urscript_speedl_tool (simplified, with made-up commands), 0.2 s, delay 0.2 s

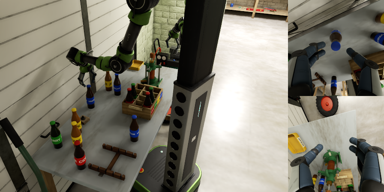R 268 797 1939, 0 100 0, 88 0 -48, 68, tips 0 -43 145, 12 42 147, -12 42 147. L -363 833 1376, 0 100 0, 74 0 67, 54, tips 0 36 146, 12 -35 147, -12 -35 147. Base. Camera 1040, 1 56 83, 100 -2 0

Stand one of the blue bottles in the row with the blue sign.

right: speedl(in_tool([0.000, 0.000, 0.000, 0.00, 0.00, 0.00]), a=5)
right: rq_move(117)
right: set_thumb([0.000, 0.000, 0.000])
right: set_index([0.000, 0.000, 0.000])
right: set_middle([0.000, 0.000, 0.000])
left: speedl(in_tool([-0.002, 0.000, 0.224, 0.00, 0.00, 0.00]), a=5)
left: rq_move(138)
left: set_thumb([0.000, 0.000, 0.000])
left: set_index([0.000, 0.000, 0.000])
left: set_middle([0.000, 0.000, 0.000])
set_base([0.000, 0.000, 0.00])
